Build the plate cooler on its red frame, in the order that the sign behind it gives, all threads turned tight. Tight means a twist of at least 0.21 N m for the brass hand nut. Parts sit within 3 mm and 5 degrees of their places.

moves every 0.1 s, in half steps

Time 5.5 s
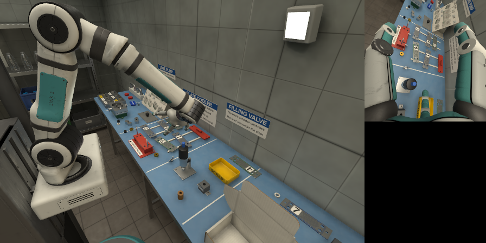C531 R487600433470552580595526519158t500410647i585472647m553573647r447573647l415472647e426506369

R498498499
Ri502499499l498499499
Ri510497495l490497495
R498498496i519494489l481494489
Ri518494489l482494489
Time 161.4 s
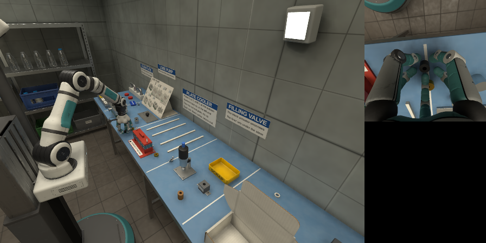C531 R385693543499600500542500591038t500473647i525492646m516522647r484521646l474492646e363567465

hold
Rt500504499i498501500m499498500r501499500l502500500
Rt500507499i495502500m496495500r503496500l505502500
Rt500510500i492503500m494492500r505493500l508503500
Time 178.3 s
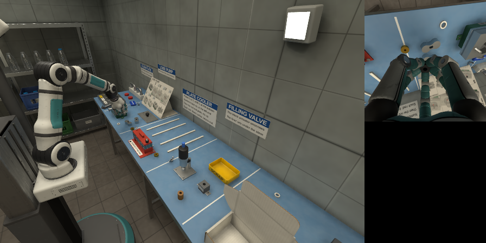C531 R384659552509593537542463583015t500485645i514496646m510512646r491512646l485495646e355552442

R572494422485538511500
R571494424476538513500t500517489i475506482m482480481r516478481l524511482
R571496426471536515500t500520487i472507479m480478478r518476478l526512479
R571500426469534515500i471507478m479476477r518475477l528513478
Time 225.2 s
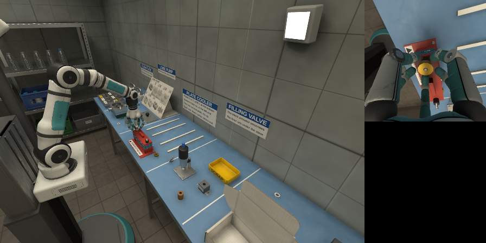C531 R416669517500600500586500449043t500471647i528491647m517524647r483524646l472491647e368555442

R500498497500418500500t500501500i499501500m499498500r501499500l501500500
R501498498500400500500t500503499i495502498m497496498r502497498l504501498
R501498498501398498500t500501500i498501500m499499500r501499500l501500500
R500498497501398498500t500504500i496501500m498497500r502497500l504501500
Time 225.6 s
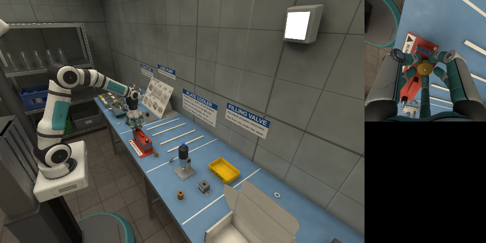C531 R416669517500600501598500520039t500473646i525492646m516522646r484522646l474491646e368555442

R500498497500404500500t500504501i497501501m498497501r503496501
R498498499500438500500t500505500i495501500r502497500l504501500
Rt500505500i495502500m497496500r503496500l504502500
Rt500504500m497496500r503496500l504502500
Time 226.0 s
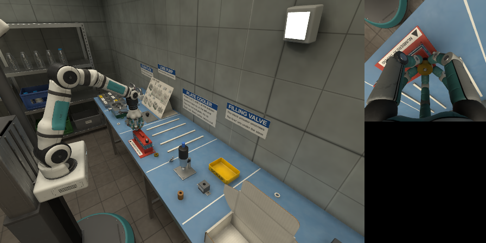C531 R416669517500600501584500554029t500478647i522493647m513518647r487519646l478493646e368555443

Rt500502499i496501498m498497498r501498499l502501499
Rt500509495i486504492m493489493r507490493l512504493
Rt500514491i479506487m488484488r511484488l519506488
R500496497500502500500t500512493i482505490m490487491r510487491l516504491
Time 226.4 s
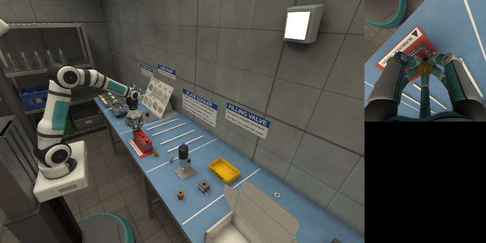C531 R416669517500600501585500553024t500480646i520494646m512516645r488516645l480494645e368555443

R500494497500516500500
R500494497500532500500t500513493i480505488m489486490r511486490l518504490
R500494497500540500500t500515492i477506487m487484488r512484489l520504489
R500494497500538500500t500518490i475509484m483482485r512481486l524504486
